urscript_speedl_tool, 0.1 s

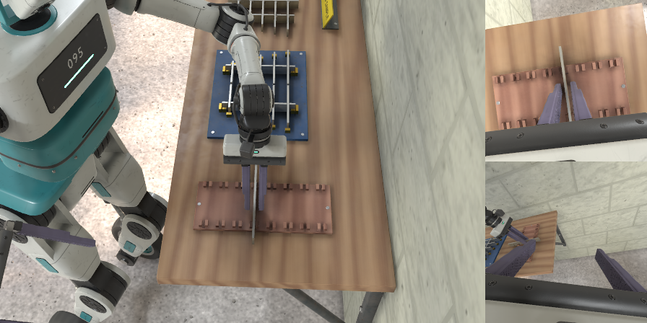R -281 845 413, 83 55 10, -14 38 -92, 128. L 5 1066 718, -1 95 -31, -100 0 5, 20. Base. Camera 1921, -2 79 62, 100 2 0

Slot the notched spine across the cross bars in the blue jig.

speedl(in_tool([0.000, 0.000, 0.000, 0.00, 0.00, 0.00]), a=5) # right
rq_move(0) # right
speedl(in_tool([0.000, 0.000, 0.000, 0.00, 0.00, 0.00]), a=5) # left
rq_move(255) # left
set_base([0.000, 0.000, 0.00])
